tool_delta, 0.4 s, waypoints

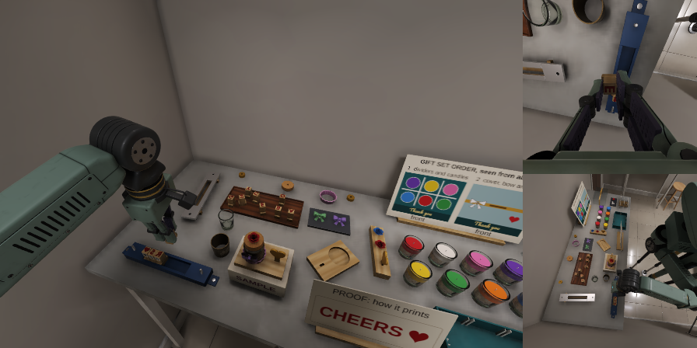R -214 410 307, -5 99 11, -14 10 -99, 18. Base. Camera 540, 0 62 78, 100 0 0

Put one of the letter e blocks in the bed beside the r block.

R481523548490509520498 B500500500
